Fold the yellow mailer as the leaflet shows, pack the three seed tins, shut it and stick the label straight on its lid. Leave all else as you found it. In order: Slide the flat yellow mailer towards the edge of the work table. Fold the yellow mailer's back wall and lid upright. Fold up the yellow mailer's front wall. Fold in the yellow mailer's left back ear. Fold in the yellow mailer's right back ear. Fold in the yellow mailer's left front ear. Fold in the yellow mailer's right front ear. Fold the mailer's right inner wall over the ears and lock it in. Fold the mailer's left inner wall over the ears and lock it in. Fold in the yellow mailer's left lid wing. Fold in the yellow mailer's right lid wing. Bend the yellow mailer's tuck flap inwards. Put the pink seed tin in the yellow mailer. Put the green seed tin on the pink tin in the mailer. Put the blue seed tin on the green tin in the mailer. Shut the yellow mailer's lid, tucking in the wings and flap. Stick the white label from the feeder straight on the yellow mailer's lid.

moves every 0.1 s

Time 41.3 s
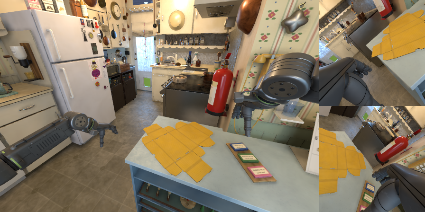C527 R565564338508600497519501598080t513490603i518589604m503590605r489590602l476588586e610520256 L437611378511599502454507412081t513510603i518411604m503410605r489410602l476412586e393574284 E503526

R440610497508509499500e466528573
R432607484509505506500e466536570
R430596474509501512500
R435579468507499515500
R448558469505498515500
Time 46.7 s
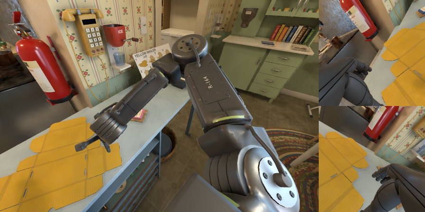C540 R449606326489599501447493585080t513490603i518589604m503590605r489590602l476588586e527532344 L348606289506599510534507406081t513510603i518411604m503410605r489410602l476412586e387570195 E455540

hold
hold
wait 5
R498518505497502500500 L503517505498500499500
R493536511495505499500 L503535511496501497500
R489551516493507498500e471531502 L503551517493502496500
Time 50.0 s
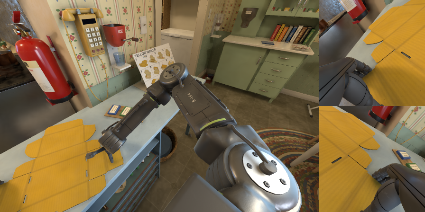C540 R445636331492599489451506587080t513490603i518589604m503590605r489590602l476588586e521553346 L354637286512599500540495409081t513510603i518411604m503410605r489410602l476412586e390580196 E455540

R512502495499487499500 L537501454499487498500e503491450
R512502496499487500500e509504502 L538501455499487498500m500504501e506492453
R512502496499486500500e511509502 L540501456499487498500
R512502496499486500500e511508502 L541502458499487499500
R512502497499486500500m500497501e509506501 L542502459499487499500m501503500
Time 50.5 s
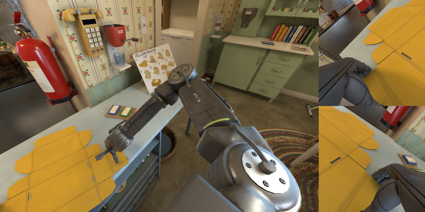C540 R449637329495599488436506577080t513490603i518589604m503589605r489590602l476588586e527555347 L367637269513599502555495417081t513510603i518411604m503412606r489410602l476412586e392576176 E455540

R512502497499487500500 L544502461499487499500m501502500
R512502498499487499500m501497501 L545502462499487498500
R513502498499487499500e508502501 L546501464499487498500
R513502498499487499500e509505501 L546501466499487499500m500502501
R512502498499488500500e508505501 L544501470499488499500m500502501
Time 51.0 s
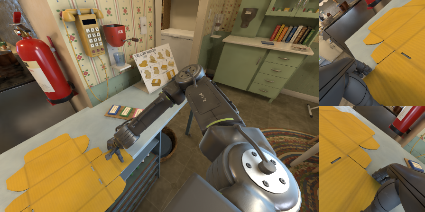C540 R452637328497599487424506565080t513489603i518589604m504590605r489590602l476588586e534555348 L383637255512599504569495428081t513511603i518411604m504411605r489410602l476412586e396572162 E455540

R511502499499489500500e504503500 L540501474499489499500
R509502499500491500500 L532502481499492499500
L523502487499494499500
R505502500500496499500m499496501 L516502492m499501500
R503499500 L510499495499498499500
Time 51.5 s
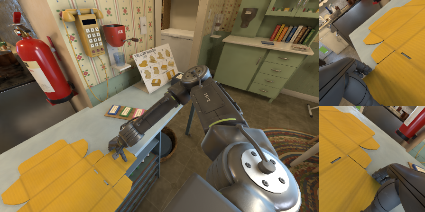C540 R455637328498599487417506556080t513489603i518589604m504590605r489590602l476588586e538556348 L394637248512599506576494436081t513511603i518411604m504410605r489410602l476412586e398570158 E455540

R500483502 L504482499
R497466504m499497501 L499466502
R497465504m500501500 L498465504m501500500
Rm500503499 Lm500499500
L501490501
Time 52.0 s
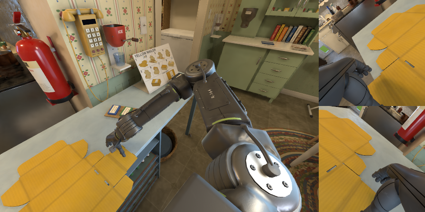C540 R454628329499599486417507555080t513489603i518589604m503588606r489590602l476588586e540550348 L394628248513599505577493437081t513511603i518411604m503411606r489410602l476412586e399567157 E455540

Rm500502499 Lm500499500
hold
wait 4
R503502500 L502501501
hold
hold
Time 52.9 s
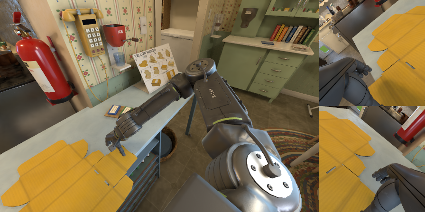C540 R454627329499599486417507555080t513489603i518589604m503590605r489590602l476588586e540550348 L394627248513599505577493436081t513511603i518411604m503411606r489410602l476412586e399567157 E455540

hold
hold
B497500505
B487499519
B475498537
R504498497500500501500 B466497550
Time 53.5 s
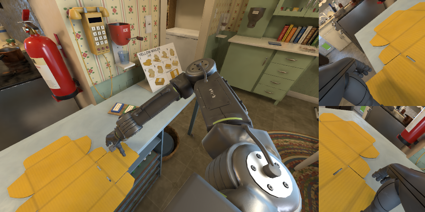C540 R455628328500599486417508555080t513489603i518589604m503590605r489590602l476588586e542550346 L394628247513599504577493436081t513511603i518411604m503411606r489410602l476412586e400567155 E455540

B466497551
B473497540
B485498521
hold
hold
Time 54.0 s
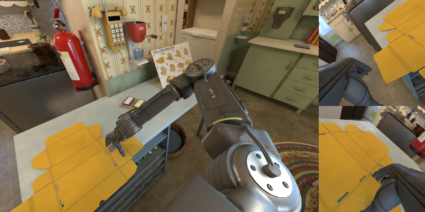C541 R454628327499599485417507555080t513489603i518589604m503590605r489590602l476588586e540550344 L393627246513599504577493436081t513511603i518411604m503411606r489410602l476412586e399566152 E455540

hold
hold
hold
hold
hold
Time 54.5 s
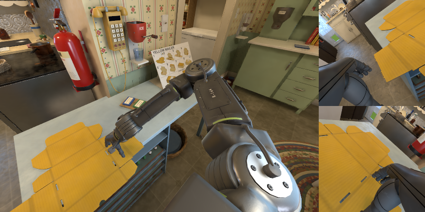C540 R454627326499599486417507555080t513489603i518589604m503590605r489590602l476588586e540550345 L394627245513599505577493436081t513511603i518411604m503411606r489410602l476412586e399565151 E455540

hold
hold
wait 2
R502501500 L502500500
hold
R502500499
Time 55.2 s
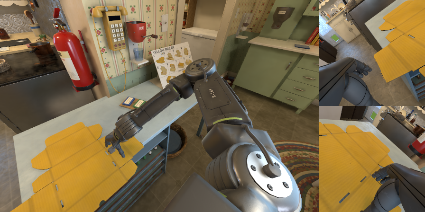C540 R454627326499599486417507555080t513489603i518589604m503590605r489590602l476588586e540550345 L394627245513599505577493436081t513511603i518411604m503411606r489410602l476412586e399565151 E455540

hold
hold
hold
E511503
E537510
E572519
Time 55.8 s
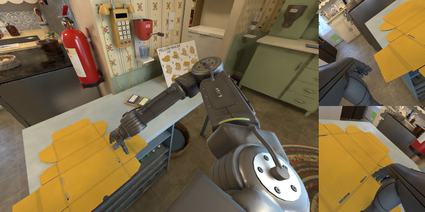C542 R461626329498599486421507561080t513489603i518589604m503590605r489590602l476588586e548549342 L395627253513599504572493431081t513511603i518411604m503411606r489410602l476412586e394565159 E459541

E605528
E625533
E628534
E612530
E581522
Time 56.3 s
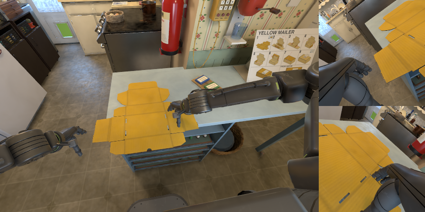C551 R523623336490599490470507595080t513489603i518589604m503590605r489590602l476588586e602546296 L426624310513599496520493402081t513511603i518411604m503411606r489410602l476412586e372562234 E494550

hold
hold
hold
hold
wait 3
Lt504498501i500498499m500499500
